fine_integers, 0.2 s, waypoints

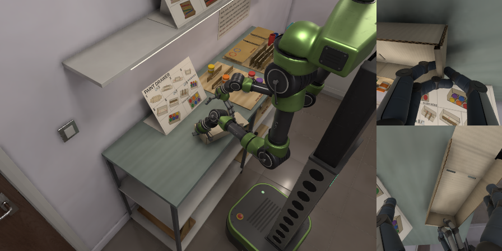R 517 10 948, -3 17 -98, -99 -15 0, 126, tips 0 -91 135, 12 90 136, -12 90 136. L 495 184 909, 39 -28 -88, 34 93 -14, 0, tips 0 17 144, 12 -9 144, -12 17 122. Base. Camera -199 918 2062, 50 -46 -74, -69 -72 -2
51746,1046,94829,-22918,19692,1999,12610,0,-9099,13513,1151,9022,13577,-1152,9016,13615,49521,18389,90874,4211,26391,-3040,0,0,1724,14432,1151,-891,14358,-1151,1706,12229,0,0,0

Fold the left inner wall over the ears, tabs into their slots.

51711,1022,94819,-22914,19687,1996,12610,0,-9100,13479,1152,9105,13518,-1152,9025,13605,49500,18720,91923,1912,26497,-2502,0,0,1348,14334,1151,-727,14286,-1151,1758,12189,-1,-14,-2
